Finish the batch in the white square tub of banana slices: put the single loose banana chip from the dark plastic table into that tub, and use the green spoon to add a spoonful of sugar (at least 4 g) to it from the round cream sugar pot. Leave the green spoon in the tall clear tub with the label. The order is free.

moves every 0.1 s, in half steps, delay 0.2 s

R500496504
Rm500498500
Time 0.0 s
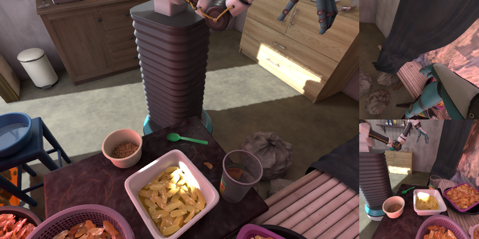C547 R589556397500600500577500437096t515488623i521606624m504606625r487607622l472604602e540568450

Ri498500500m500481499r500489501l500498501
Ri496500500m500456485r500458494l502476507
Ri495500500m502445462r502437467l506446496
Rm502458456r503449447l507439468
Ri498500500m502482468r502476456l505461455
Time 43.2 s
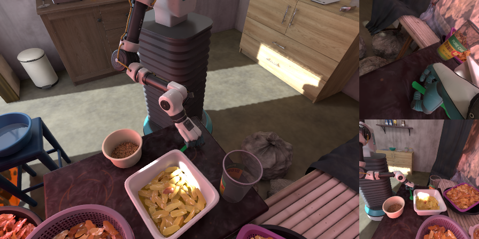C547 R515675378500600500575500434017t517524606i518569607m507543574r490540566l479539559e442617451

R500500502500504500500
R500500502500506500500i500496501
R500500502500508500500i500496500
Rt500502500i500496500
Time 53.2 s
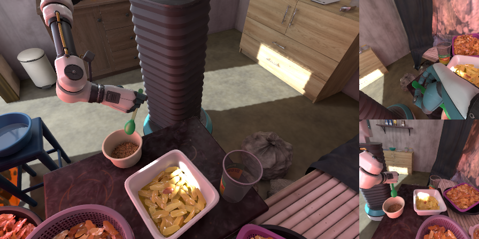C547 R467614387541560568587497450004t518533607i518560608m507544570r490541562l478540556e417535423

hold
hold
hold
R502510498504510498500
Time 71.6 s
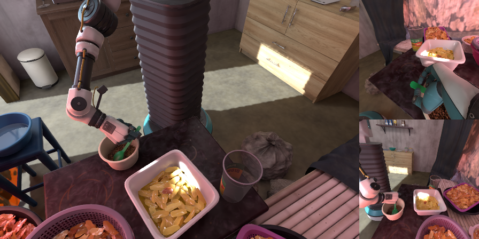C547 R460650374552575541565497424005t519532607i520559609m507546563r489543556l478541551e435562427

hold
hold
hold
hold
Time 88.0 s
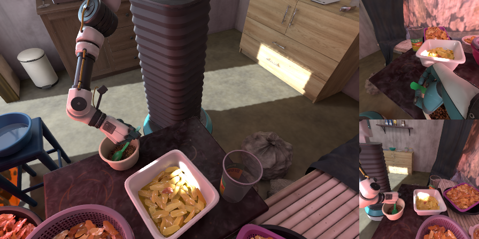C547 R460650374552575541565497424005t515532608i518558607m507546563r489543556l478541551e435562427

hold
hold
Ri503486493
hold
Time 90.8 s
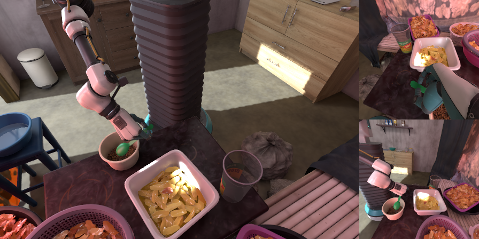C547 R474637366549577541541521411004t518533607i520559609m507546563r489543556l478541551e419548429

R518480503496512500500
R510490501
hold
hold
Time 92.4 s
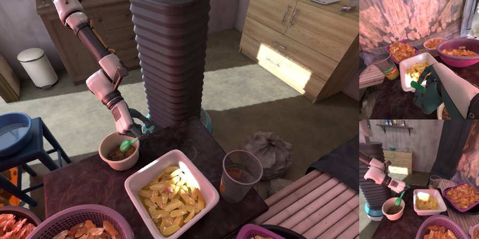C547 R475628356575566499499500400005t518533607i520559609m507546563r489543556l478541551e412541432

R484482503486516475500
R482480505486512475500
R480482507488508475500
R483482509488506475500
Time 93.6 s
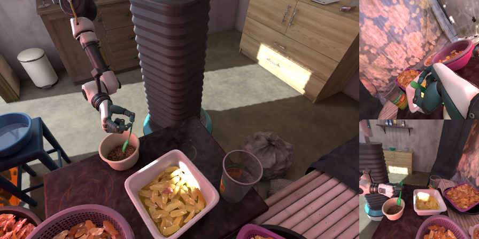C547 R464619356595521476478489403005t518533607i520559609m507546563r489543556l478541551e412560450

R504494502500500498500i503485490
hold
Rt501519488i502488495
Ri501493500
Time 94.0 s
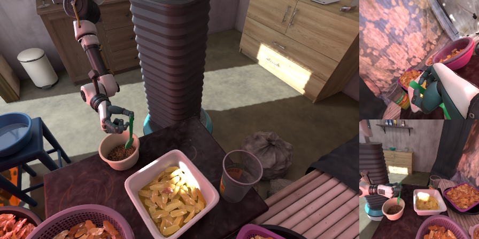C547 R463619357596517477479490403005t520530609i519555604m507546563r489543556l478541551e414563451

R498502500502496502500i500497504
R494512496506490504500t499514491i500496503
R490524495508486503500i500495502
R490532493510484503500t498505499i499502506m499498511r501497510l501498509
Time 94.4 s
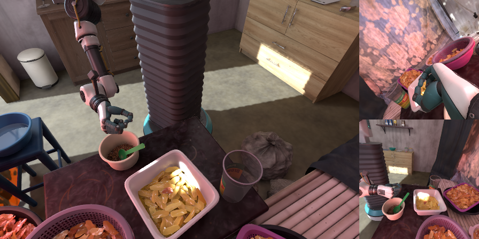C547 R462620357596518479481491402000t520537607i521549601m507546563r489543556l478541551e414563451

R492534497510486505500t498503498i499504505
R498520500t500510494i500498500m500499507r500498506l501499505
Rt502515491i502490494m500500498r500501498l501501498
Rt502512493i502491495r500500497l501501497
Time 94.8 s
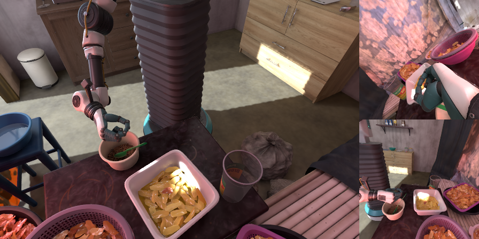C547 R460627356597521490490497401000t518539607i520552607m506543572r490540565l478539559e424571448

R502494504t501506497i501495498m500500497r500500497l501501498
Rt500501499i500499500m500500497r500500497l500500498
Ri501500500m500500497l500500498
Rt500501499i500501500r500501498l500500498
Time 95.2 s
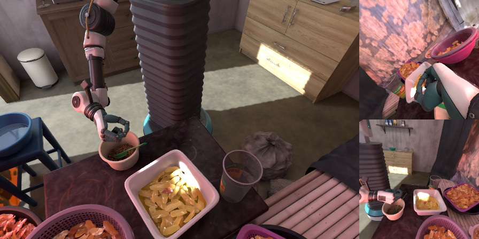C547 R460627356597522490491497400000t518541606i519551607m506543569r490541561l479540556e426572447

Rm500501499
Ri500499500m500501501r500501500
Rm500500501l500500501
Rr499500501
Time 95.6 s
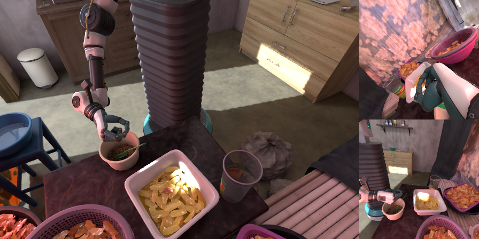C547 R460627356597522490491497400000t518540606i519553607m506544566r490541559l479541554e426572447

Rm500500501
Ri500499499
hold
hold
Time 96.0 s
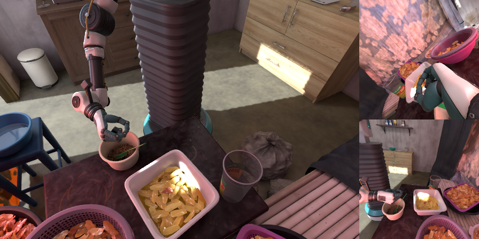C547 R460627356597522490491497400000t518540606i520552608m506544568r490541560l478541555e426572447

Rt500502499
hold
hold
hold
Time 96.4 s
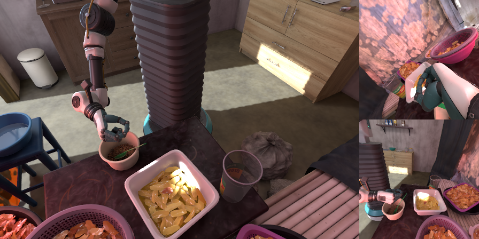C547 R460627356597522490491497400000t518540606i520552607m506544568r490541560l478541555e426572447

hold
hold
hold
Ri500498500
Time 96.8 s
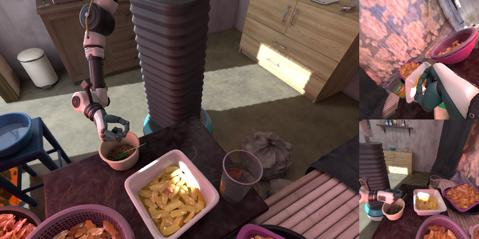C547 R460627356597522490491497400000t517540606i520552607m506544568r490541560l478541555e426572447

Rt500503499
hold
hold
Ri500498499
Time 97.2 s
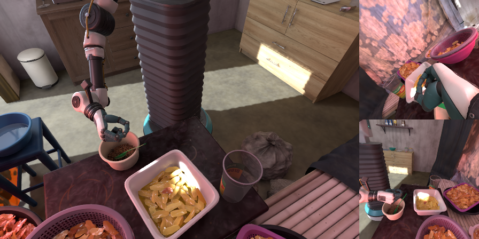C547 R460627356597522490491497400000t517541606i519552608m506544568r490541560l478541555e426572447

Rt501502499i500499499
hold
hold
hold
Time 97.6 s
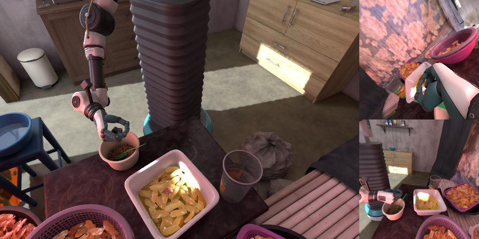C547 R460627356597522490491497400000t517541606i519552607m506544568r490541560l478541555e426572447

hold
hold
hold
hold
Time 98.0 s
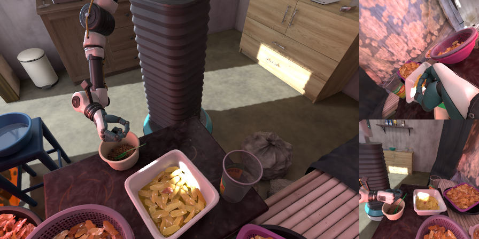C547 R460627356597522490491497400000t518541606i519552607m506544568r490541560l478541555e426572447

hold
hold
hold
hold
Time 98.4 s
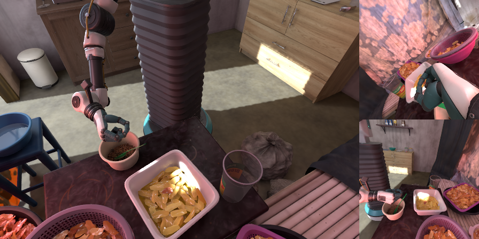C547 R460627356597522490491497400000t518541606i519552607m506544568r490541560l478541555e426572447

hold
hold
hold
hold
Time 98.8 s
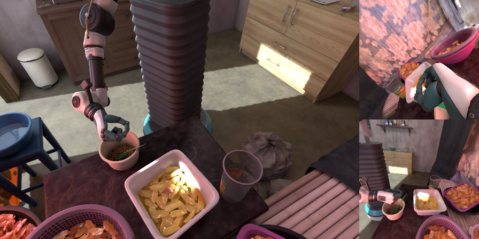C547 R460627356597522490491497400000t518541606i519552607m506544568r490541560l478541555e426572447

hold
hold
R506496502498500502500
R510496499496498506500
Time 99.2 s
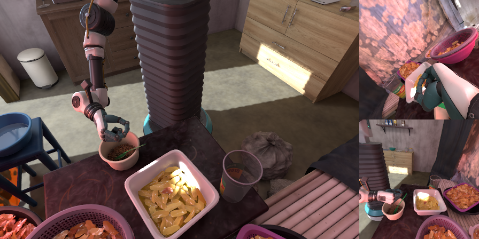C547 R460627356597522490491497400000t518541606i519552607m506544568r490541560l478541555e426572447

R516498499493498512500
R520498497489496519500
R526500496486494525500
R530502494480492531500
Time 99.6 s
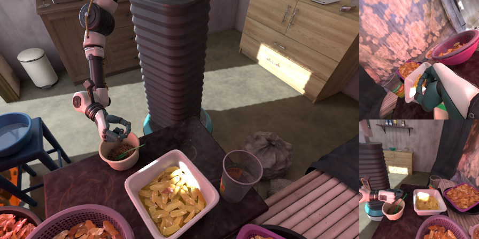C547 R462628355596527490492493401000t518541606i519552607m506544568r490541560l478541555e426571447

R534504494478492535500
R538504496474490540500
R540502497473486544500
R542502499469482550500
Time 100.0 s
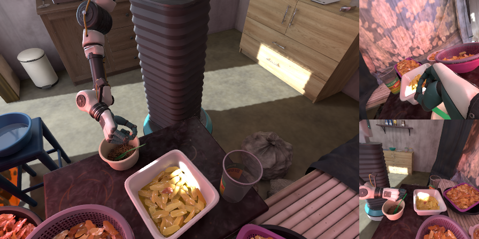C547 R467630354588546491501479402000t518541606i519552607m506544568r490541560l478541555e424570447

R542502501467480552500t500501499
R544500505465478554500
R543498509466476556500
R541496513464474558500
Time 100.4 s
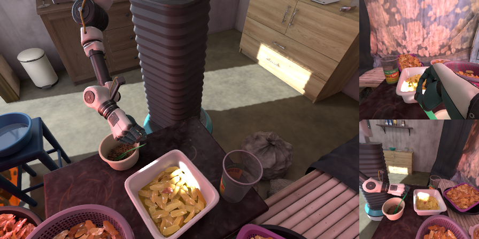C547 R474632353570571488523462410000t517540606i519552607m506544568r490541560l478541555e421567446

R539494516464472556500
R537488520464468556500t500502499
R534486524464466556500
R530482526466466556500
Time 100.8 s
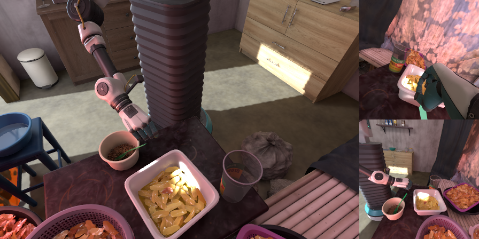C547 R481633355540589478555457428000t517540606i519552607m506544568r490541560l478541555e418564445

R526480528467468554500
R524478529469468550500
R522476529471466546500t501503499i501498499
R518476529475468544500
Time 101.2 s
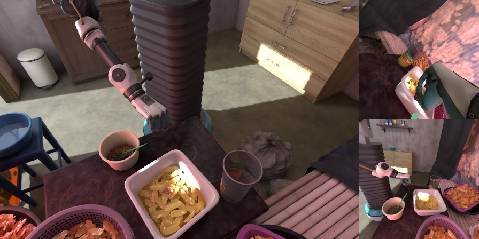C547 R485631359512592462583470453000t517540606i519552607m506544568r490541560l478541555e415560444

R516478527476470540500i500498499e496484500
R514478523480474535500
R511480521484476529500t500502499
R509484519488480525500
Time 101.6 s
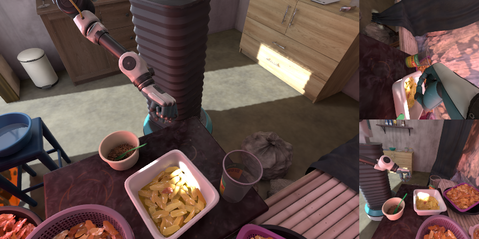C547 R488626364496584447597490476000t518541606i519552607m506544568r490541560l478541555e413557443

R507484516489484519500t500501499
R507486510491490513500
R504492506495494508500i500499500
hold
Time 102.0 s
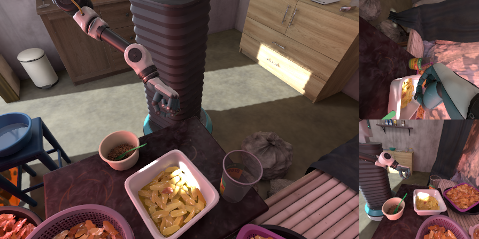C547 R490623367490578438599504489000t517541606i519552607m506544568r490541560l478541555e412555443

hold
hold
hold
hold
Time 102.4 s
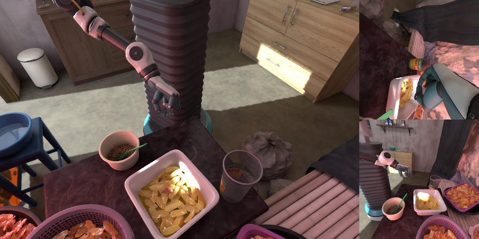C547 R490622367489577437599507491000t517540606i519553608m506544568r490541560l478541555e412555443

R502498498t501502499
Rt501503499i501498499
hold
Ri500498499
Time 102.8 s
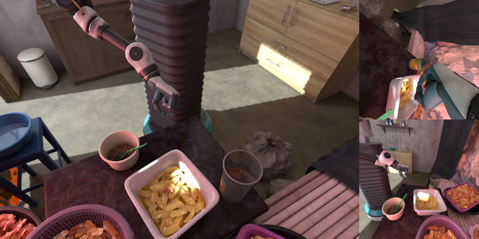C547 R490622367489577437599507491000t517540606i519553608m506544568r490541560l478541555e412555443

Rt500502499
hold
Rt500501500i500500501
Rt500492508i498511511m500496509r500500501
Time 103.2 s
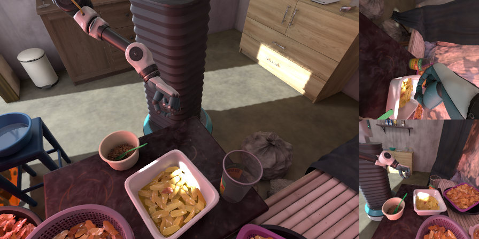C547 R490622367489577437599507491000t517541606i519552608m506544568r490541560l478541555e412555443

Rt499473518i498529519m498510538r500500502l501499501
Rt497456516i501544515m497539553l501499502
Rt498459509i505540505m499560544r500500502l500499504
Rt500474501i505522499m501547520r500500502l500499504
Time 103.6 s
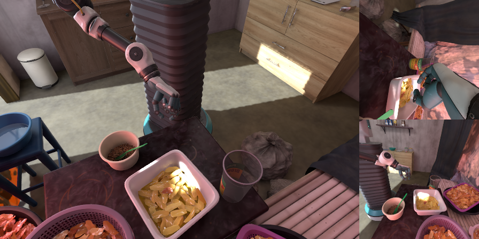C547 R490622367489577437599507491018t517525620i517573624m506544593r490541561l479540555e412555443

Rt500488498i505509498m503524503r500500502l500500502
Rt500494499i503503499m502513500r500500502l501500501
hold
hold
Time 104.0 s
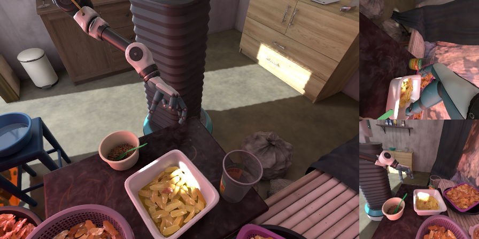C547 R490622367489577437599507491096t516490624i523603625m506599625r490541564l478539559e412555443

Ri500503499r500499501
hold
hold
hold
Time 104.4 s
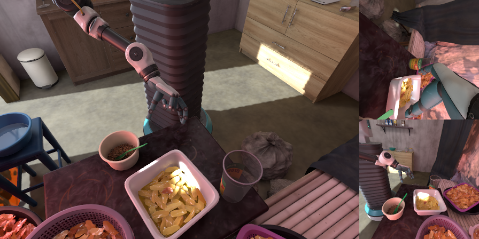C547 R490622367489577437599507491096t515488623i524604625m507607626r490541565l479539559e412555443

hold
R496498498496500506500t500517502i500488501m500488500
R492498497493500510500
R486498493489498517500t500515500i500487500m500489499
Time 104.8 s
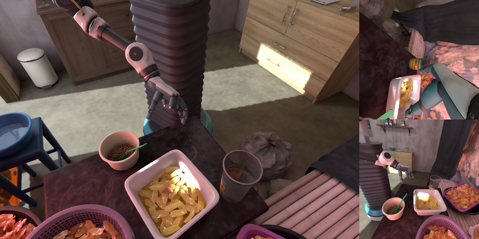C547 R490622367489577437599507491096t515488623i524605624m507606626r490540566l479539559e412555443

R481498491485498519500t500510500i500489500m500489500
R479500491485498521500t499512500i500488500m500488500
R482502493485498521500t499513500i500488500m500488500
R482504493485498523500t500511500i500489500m500488500
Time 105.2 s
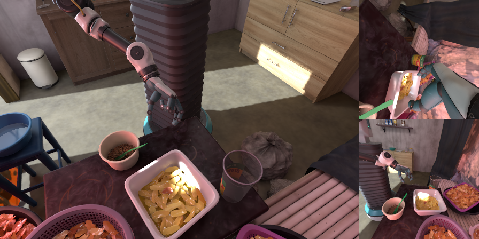C547 R486622365481570431598517491066t515508624i524587626m507590625r490540566l479539559e412556444

R482506495488498525500t500509500i500489500m500488500
R484508497490498525500t500502500i500495500m500493500
R486510499490498525500t500502500i500496500m500495500
R488510501490498525500t500502499
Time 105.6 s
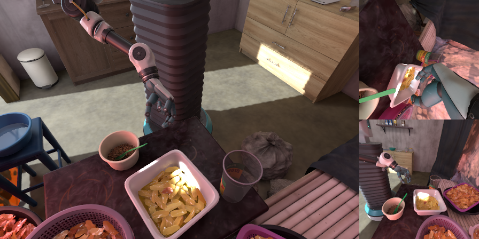C547 R481623363472559424594532490038t515521625i524573626m506575625r490540566l479539559e414561447

R488512503492498525500t501510498i500494499m500495499r500500499l500500499
R490514503492498525500t500503499i500498499m500498499r500500501l500500501
R492516505494498524500t501508499i499495499m500495499r500500498l500500498
R495518508494496526500t500496501i500502500m500501500r500500501l500500501
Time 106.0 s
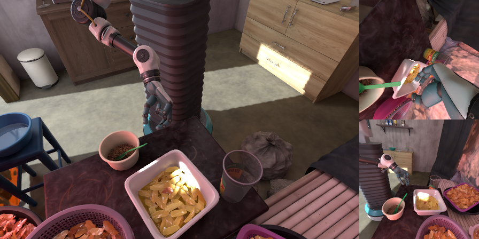C547 R478626363464549420588547489028t515526623i524569625m506570625r490540565l479539559e417568452

R495520510496496526500i500502501m500501501
R497522510496496526500
R499522512498496526500
R501522514500496526500
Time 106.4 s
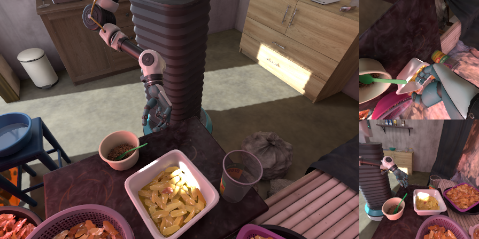C547 R476630364458539418578561489030t515524624i523570625m506570625r490540566l478539560e423575458

R503524516500496524500
R505526516500496524500
R505526516500496524500
R505520514501496522500
